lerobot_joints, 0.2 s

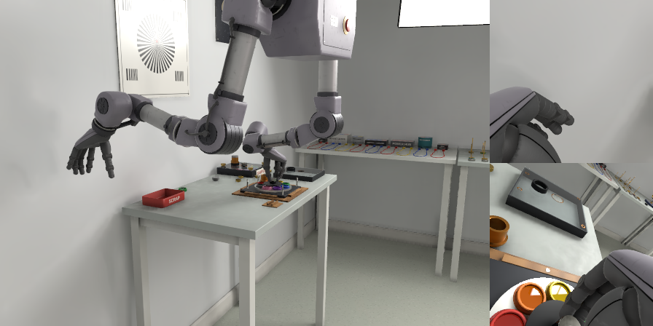R joints -7 0 87 -34 -92 113, 313 -379 61, 2 1 -100, -34 -94 -1, 18, tips 11 30 124, 22 62 126, 5 64 126, -12 43 56, -28 40 51. L joints 5 9 102 8 -70 2, 511 318 190, 0 0 -100, -100 0 0, 96, tips 15 12 123, 26 -105 124, 5 -106 125, -16 -106 122, -40 -102 103. Torso joints 653. Base. Camera -474 1054 434, 53 -83 -19, -84 -54 0
{"right_j1.pos": -7.5, "right_j2.pos": 0.3, "right_j3.pos": 86.6, "right_j4.pos": -33.9, "right_j5.pos": -91.6, "right_j6.pos": 112.8, "right_grip.pos": 19, "right_thumb_x.pos": 11.3, "right_thumb_y.pos": 30.1, "right_thumb_z.pos": 124.5, "right_index_x.pos": 21.8, "right_index_y.pos": 62.2, "right_index_z.pos": 125.6, "right_middle_x.pos": 5.0, "right_middle_y.pos": 64.2, "right_middle_z.pos": 125.5, "right_ring_x.pos": -11.8, "right_ring_y.pos": 42.6, "right_ring_z.pos": 55.8, "right_little_x.pos": -27.7, "right_little_y.pos": 39.9, "right_little_z.pos": 50.6, "left_j1.pos": 5.2, "left_j2.pos": 8.7, "left_j3.pos": 102.3, "left_j4.pos": 7.8, "left_j5.pos": -70.4, "left_j6.pos": 2.0, "left_grip.pos": 100, "left_thumb_x.pos": 15.0, "left_thumb_y.pos": 12.0, "left_thumb_z.pos": 123.1, "left_index_x.pos": 25.9, "left_index_y.pos": -105.4, "left_index_z.pos": 124.4, "left_middle_x.pos": 5.0, "left_middle_y.pos": -106.2, "left_middle_z.pos": 125.3, "left_ring_x.pos": -16.1, "left_ring_y.pos": -106.3, "left_ring_z.pos": 121.7, "left_little_x.pos": -39.7, "left_little_y.pos": -102.0, "left_little_z.pos": 103.2, "t1.pos": 653.3, "forward.pos": 0.0, "left.pos": 0.0, "turn_left.pos": 0.0}

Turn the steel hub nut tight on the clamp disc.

{"right_j1.pos": -3.2, "right_j2.pos": 1.0, "right_j3.pos": 82.9, "right_j4.pos": -29.6, "right_j5.pos": -100.4, "right_j6.pos": 123.5, "right_grip.pos": 0, "right_thumb_x.pos": 22.0, "right_thumb_y.pos": 54.7, "right_thumb_z.pos": 115.4, "right_index_x.pos": 20.9, "right_index_y.pos": 50.8, "right_index_z.pos": 121.7, "right_middle_x.pos": 5.0, "right_middle_y.pos": 53.3, "right_middle_z.pos": 121.3, "right_ring_x.pos": -11.6, "right_ring_y.pos": 42.7, "right_ring_z.pos": 55.7, "right_little_x.pos": -27.3, "right_little_y.pos": 39.2, "right_little_z.pos": 51.1, "left_j1.pos": 5.0, "left_j2.pos": 8.9, "left_j3.pos": 102.5, "left_j4.pos": 8.0, "left_j5.pos": -70.4, "left_j6.pos": 2.0, "left_grip.pos": 100, "left_thumb_x.pos": 15.0, "left_thumb_y.pos": 12.0, "left_thumb_z.pos": 123.1, "left_index_x.pos": 25.9, "left_index_y.pos": -105.4, "left_index_z.pos": 124.4, "left_middle_x.pos": 5.0, "left_middle_y.pos": -106.2, "left_middle_z.pos": 125.3, "left_ring_x.pos": -16.1, "left_ring_y.pos": -106.3, "left_ring_z.pos": 121.7, "left_little_x.pos": -39.7, "left_little_y.pos": -102.0, "left_little_z.pos": 103.2, "t1.pos": 653.3, "forward.pos": 0.0, "left.pos": 0.0, "turn_left.pos": 0.0}
